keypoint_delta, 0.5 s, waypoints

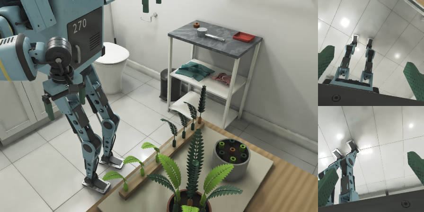R -310 524 655, -12 99 2, -63 -6 -77, 110. L -25 275 965, 0 100 0, -38 0 -93, 110. Base. Camera 730, 0 62 79, 100 0 0

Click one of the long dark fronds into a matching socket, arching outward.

R538601601501501501518503488 L500500500
